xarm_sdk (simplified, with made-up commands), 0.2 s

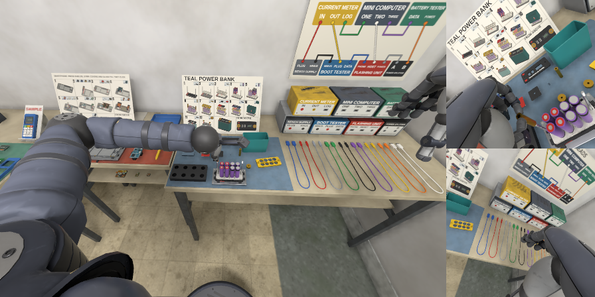R 445 -193 440, 0 0 -100, 100 0 0, 96, tips 15 -12 123, 21 106 124, 4 106 125, -13 107 122, -28 104 102. L 526 201 142, 7 2 -100, -95 -30 -7, 0, tips 18 -35 106, 19 -56 108, 7 -45 62, -10 -43 56, -22 -42 51. Base. Camera 126 28 621, 66 24 -71, 34 -94 0
right.set_servo_cartesian([444.5, -192.6, 439.8, -180.0, 0.0, 90.0])
right.set_gripper_position(850)
right.move_thumb(14.9, -12.0, 123.1)
right.move_index(21.1, 105.7, 124.2)
right.move_middle(3.9, 106.2, 125.3)
right.move_ring(-12.5, 106.7, 121.6)
right.move_little(-28.2, 104.4, 102.2)
left.set_servo_cartesian([525.6, 201.3, 142.1, -176.0, 0.1, -72.4])
left.set_gripper_position(2)
left.move_thumb(17.8, -35.0, 106.1)
left.move_index(19.2, -55.7, 108.0)
left.move_middle(6.5, -44.7, 62.3)
left.move_ring(-10.0, -43.3, 55.7)
left.move_little(-21.8, -41.5, 51.0)
base.move(0.0, 0.0, 0.0)

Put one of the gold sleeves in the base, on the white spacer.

left.set_servo_cartesian([525.6, 201.3, 138.5, -176.0, 0.1, -72.4])
left.set_gripper_position(0)
left.move_thumb(18.4, -39.7, 103.4)
left.move_index(19.8, -50.2, 105.3)
left.move_middle(6.5, -44.8, 62.3)
left.move_ring(-10.3, -42.7, 55.7)
left.move_little(-21.3, -41.1, 51.4)
base.move(0.1, 0.0, 0.0)
